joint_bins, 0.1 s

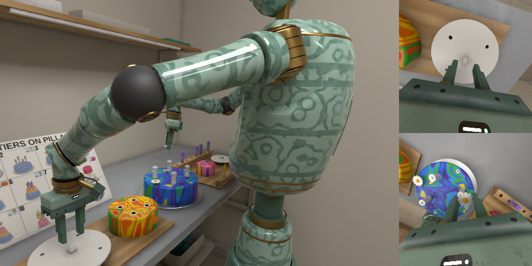R joints 45 35 -55 103 89 -114 60, 446 -173 997, 12 7 -99, 49 -87 -1, 32. L joints 72 45 -106 68 105 -67 28, 487 365 895, 0 0 -100, 27 96 0, 36. Torso joints 472. Base. Camera 55 821 1292, 24 -95 -21, -97 -26 6

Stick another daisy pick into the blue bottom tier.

129 117 126 113 119 134 122 61 128 128 128 128 128 128 128 83 128 128 128 128
